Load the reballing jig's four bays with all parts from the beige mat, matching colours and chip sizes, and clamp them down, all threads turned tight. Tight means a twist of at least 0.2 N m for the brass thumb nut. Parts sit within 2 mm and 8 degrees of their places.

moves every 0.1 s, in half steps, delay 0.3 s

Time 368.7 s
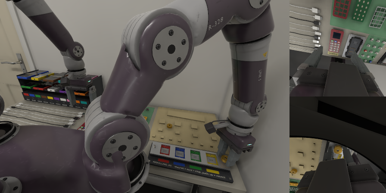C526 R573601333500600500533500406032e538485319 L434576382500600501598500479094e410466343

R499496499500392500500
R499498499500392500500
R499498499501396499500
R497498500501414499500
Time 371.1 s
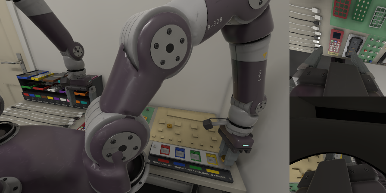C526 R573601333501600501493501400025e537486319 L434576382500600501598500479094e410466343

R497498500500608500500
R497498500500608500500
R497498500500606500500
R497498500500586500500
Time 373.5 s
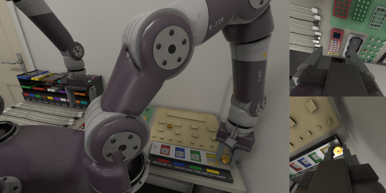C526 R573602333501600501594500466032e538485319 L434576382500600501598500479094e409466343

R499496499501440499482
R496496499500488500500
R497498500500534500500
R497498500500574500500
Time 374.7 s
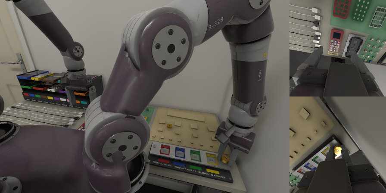C526 R573602333501600500566500425024e538486319 L434576382500600501598500479094e409466343

R497498500500608500500
R497498500500608500500
R497498500500608500500
R497498500500608500500
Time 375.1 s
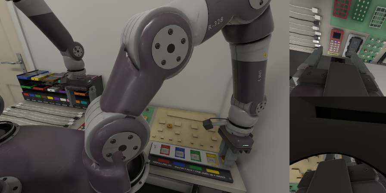C526 R573602333501600501493501400024e538486319 L434576382500600501598500479094e409466343

R497498500499608501500
R497498500499610501500
R497498500500606500500
R497498500500586500500
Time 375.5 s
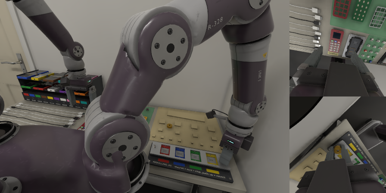C526 R573602333501600501424501435024e538486319 L434576382500600501598500479094e409466343

R497498500500558500510
R497498500500512500509
R497498500500468500500
R499498499500428500500
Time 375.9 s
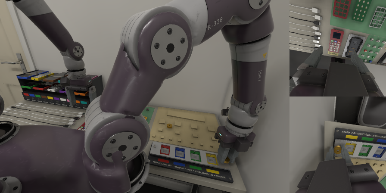C526 R573602333501600501400501497024e538486319 L434576382500600501598500479094e409466343

R499498499500404500500
R499498499500392500500
R499498499500392500500
R499498499500392500500
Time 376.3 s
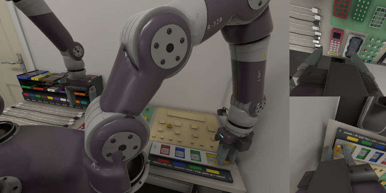C526 R573602333501600500405501468033e538486319 L434576382500600501598500479094e409466343

R499496499503392500500
R497496500503392500500
R497498500500392500500
R499498499499392499500
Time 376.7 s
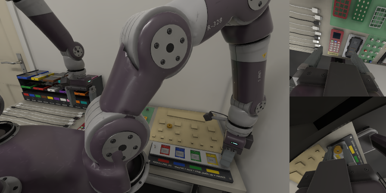C526 R573602333501600500456500410033e538486319 L434576382500600501598500479094e410466343

R499498499500390500500
R497498497500392500500
R496498499500392500500
R497498500501392499500
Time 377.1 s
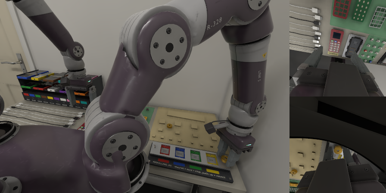C526 R573602333501600500533500406033e538486319 L434576382500600501598500479094e410466343

R499498499501392499500
R499498499500392500500
R499498499500396500500
R497498500500414500500e506496503 Le500502500
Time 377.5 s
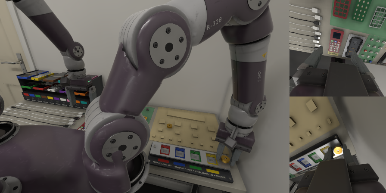C526 R573602333501600501594500466033e537486319 L434576382500600501598500479094e410466343

R497496500500436500500
R499498499500466500500
R499498499501488499500
hold
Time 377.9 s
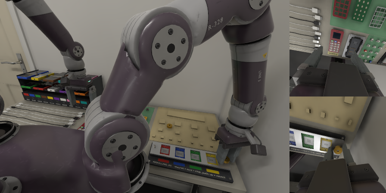C526 R573602333500600500597500524033e538486319 L434576382500600501598500479094e409466343

hold
R499498499500524500481
R499498499500548500500
R499498499500576500500
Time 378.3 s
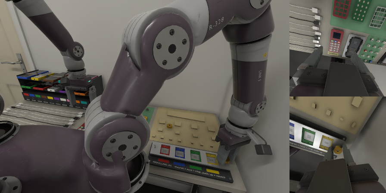C526 R573602333501600501594499534033e538485319 L434576382500600501598500479094e409466343

R499498499499596501500
R499498499499606501500
R497498500500608500500
R497498500500608500500
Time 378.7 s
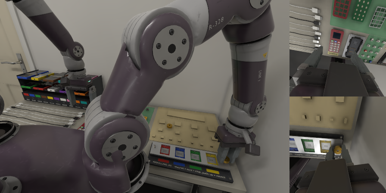C526 R573602333501600501600499493026e538485319 L434576382500600501598500479094e409466343

R497498500500608500500
R496498499500608500500
R496498499500610500500
R496498499500610500500
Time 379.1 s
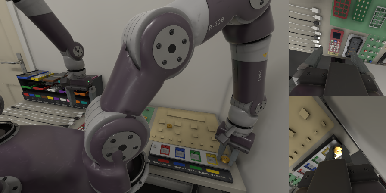C526 R573602333501600500566500425026e538486319 L434576382500600501598500479094e409466343

R497498500500608500500
R497498500499608501500
R497498500499608501500
R497498500500608500500
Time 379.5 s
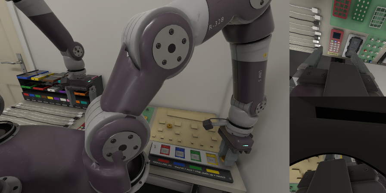C526 R573602333501600501492501400026e538485319 L434576382500600501598500479094e409466342

R497498500500608500500
R497498500500608500500
R497498500500604500500
R497498500500586500500
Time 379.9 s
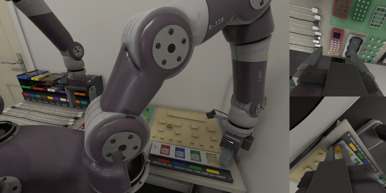C526 R573602333501600501424501435026e538486319 L434576382500600501598500479094e409466342

R497498500500560500510
R497498500500512500507
R497498500500466500500
R499498499500428500500
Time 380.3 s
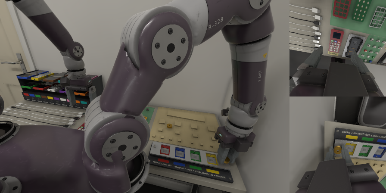C526 R573602333501600501400501498026e538486319 L434576382500600501598500479094e409466342

R499498499500404500500
R499498499500392500500
R497498500500392500500
R497498500500392500500
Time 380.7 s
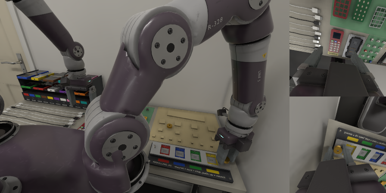C526 R573602333501600501405501468033e538486319 L434576382500600501598500479094e409466342

R499496499500392500500
R499496499500392500500
R499498499501392499500
R497498500501392499500
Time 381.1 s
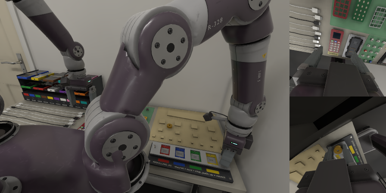C526 R573602333501600500456500410033e538486319 L434576382500600501598500479094e409466343

R496498499500392500500
R497498497500392500500
R499498499500392500500
R499498499500392500500
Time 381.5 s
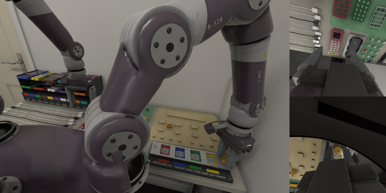C526 R573602333501600501533500406033e538486319 L434576382500600501598500479094e409466343

R497498500500390500500
R499498499500390500500
R499498499501394499500
R499498499501414499500
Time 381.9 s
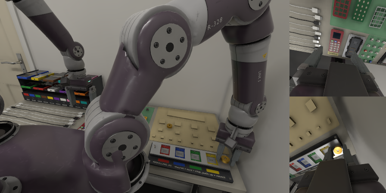C526 R573602333500600500590500457033e538486319 L434576382500600501598500479094e409466343

R497496500500442500482
R497496500500488500500
R497496500500534500500
R497498500500574500500
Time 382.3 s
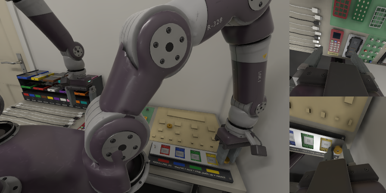C526 R573602333500600501597499524028e538486319 L434576382500600501598500479094e409466343

R497498500500596500500
R497498500500606500500
R497498500500608500500
R497498500500608500500
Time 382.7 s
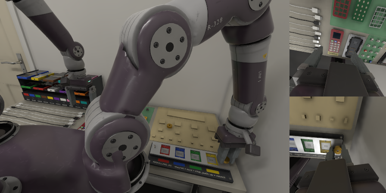C526 R573602333500600501600500494025e538486319 L434576382500600501598500479094e409466342

R497498500499608501500
R497498500499608501500
R497498500500608500500
R497498500500610500500
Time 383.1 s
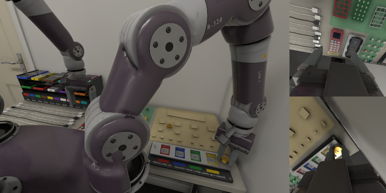C526 R573602333501600501566500425025e538486319 L434576382500600501598500479094e409466342

R497498500500608500500
R497498500500608500500
R497498500499608501500e506496503 Le500502500
R497498500499608501500
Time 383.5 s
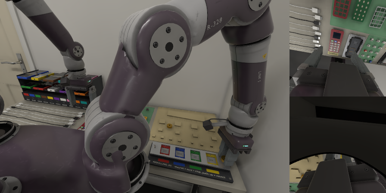C526 R573602333501600501493501400025e538486319 L434576382500600501598500479094e409466342

R497498500500608500500
R497498500500608500500
R497498500500604500500
R497498500500586500500
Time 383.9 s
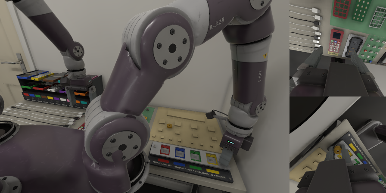C526 R573602333501600500425501434025e538486319 L434576382500600501598500479094e409466342

R497498500500564500500
R497498500500534500500
hold
hold
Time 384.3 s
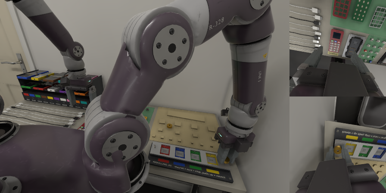C526 R573602333501600501400501496025e538486319 L434576382500600501598500479094e409466342

R497498500500500500510
R497498500500500500509
hold
hold
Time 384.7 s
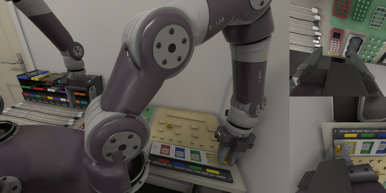C526 R573602333501600501400501506030e538486319 L434576382500600501598500479094e409466342

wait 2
R499490499
R499482499
R496476502500496500500
R493476504500492500500
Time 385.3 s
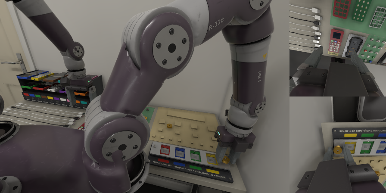C526 R573602333501600501400501506034e538486319 L434576382500600501598500479094e409466342

R490482510500482500500
R484492517500470500500
R478496526500458500500
R473498532500448500500
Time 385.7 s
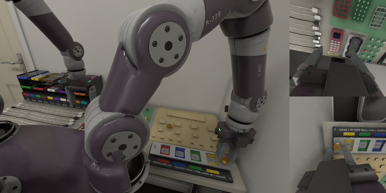C526 R572598334501600500400501502034e536483319 L434576382500600501598500479094e409466342

R470498538500438500500
R466498542501430501500
R462498546501424501500
R459498549501418501500
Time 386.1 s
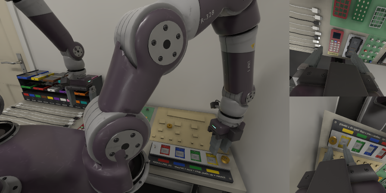C526 R568597340501600500405501469034e533482322 L434576382500600501598500479094e409466342

R456498552500414500500
R456498555500410500500
R455496556501408501500
R455496556501406501500
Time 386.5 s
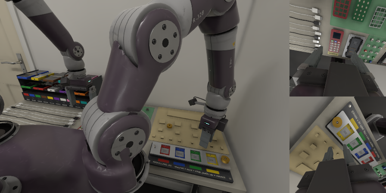C526 R560597350500600500437500422034e529482328 L434576382500600501598500479094e409466342

R455498556501406501500
R455498556501408501500
R456498555501412501500
R458498554503414500500
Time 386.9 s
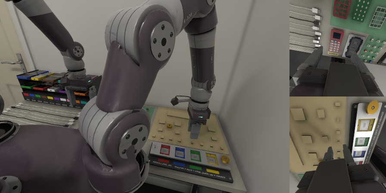C526 R551597363501600500500500400034e524482334 L434576382500600501598500479094e409466342

R460498551503418500500
R465498546501424501500
R467498541501432501500
R470498538501438501500
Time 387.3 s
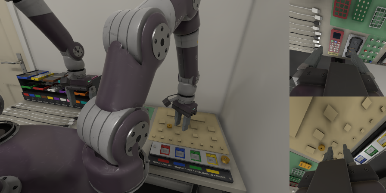C526 R542597375501600500560500420034e518483341 L434576382500600501598500479094e409466342

R475498532501450501500
R479502525500460500500
R485512516501472499500
R490522510503482500500
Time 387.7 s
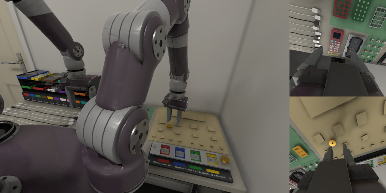C526 R535597383500600500591500458034e514485346 L434576382500600501598500479094e409466342

R496526504501492501500
R499522499
R500512497
hold
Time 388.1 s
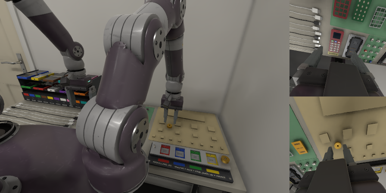C526 R533601387500600501597500476034e513487349 L433576382500600501598500479094e409466342

hold
R499498499
hold
hold
hold
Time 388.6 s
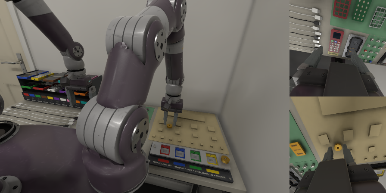C526 R533603387500600501597500476034e514489351 L434576382500600501598500479094e409466342

hold
R499502499
R499506499
R499510499
R499510499
R499510499
R499506499
hold
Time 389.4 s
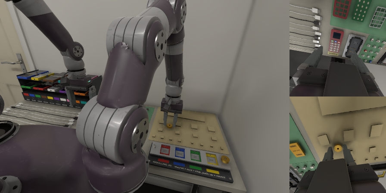C526 R533605387500600501597500476034e515490351 L434576382500600501598500479094e409466342

R499500499
R500500497500498500485
R500498497
hold
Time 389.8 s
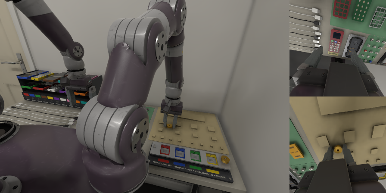C526 R533607387500600501597500476034e515491352 L434576382500600501598500479094e409466342

hold
hold
R499498499501500499492
hold
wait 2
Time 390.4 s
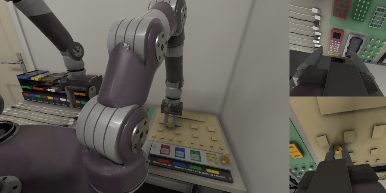C526 R533607387500600501597500477026e515491352 L434576382500600501598500479094e409466342

R499484499
R497470497500498500500
R493456487500486500500
R485452475499470501500
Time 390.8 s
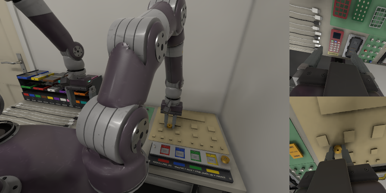C526 R533607387500600501597500477026e515491352 L434576382500600501598500479094e409466342

R476460461499454501500
R472472448500438500500
R466486437500426500500
R461494430499416499500
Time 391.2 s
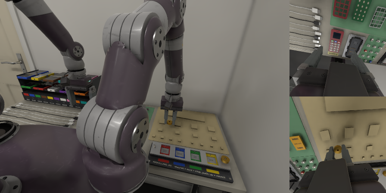C526 R531599384500600502599500487026e512485347 L434576382500600501598500479094e409466342

R458498428497410500500
R457498426499408501500
R458498428500410500500e485478472 Le500502500
R461498430500416500500
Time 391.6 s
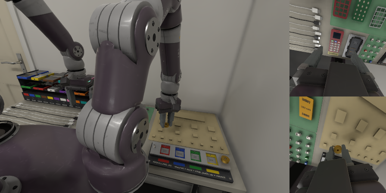C526 R525596372500600502593499538026e508479340 L433576382500600501598500479094e409466342

R467498439500424500500
R472500448500436500500
R479502461499454501500
R487504476497472500500
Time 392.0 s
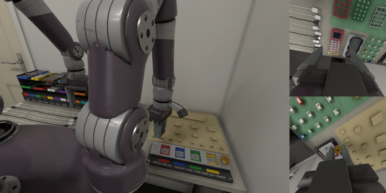C526 R516596357500600501551499586026e504474333 L433576382500600501598500479094e409466342

R494506489499486499500
R497504497
R499502499
hold
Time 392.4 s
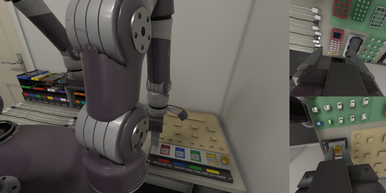C526 R512596349500600501517499598026e503473330 L433576382500600501598500479094e409466342

hold
hold
hold
hold
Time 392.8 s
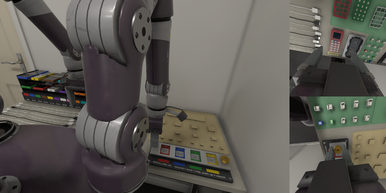C526 R511597349500600501515499599026e503473331 L433576382500600501598500479094e409466342

R500498500
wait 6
R499500499
R499502499
R499504499
R499504499
R500504497
R500504497
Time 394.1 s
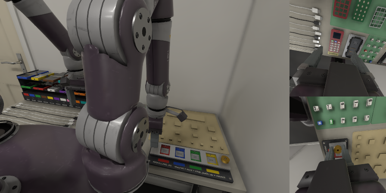C526 R512598349500600501515499599026e503474331 L433576382500600501598500479094e409466342

R499502499
hold
hold
R500502500500504500500
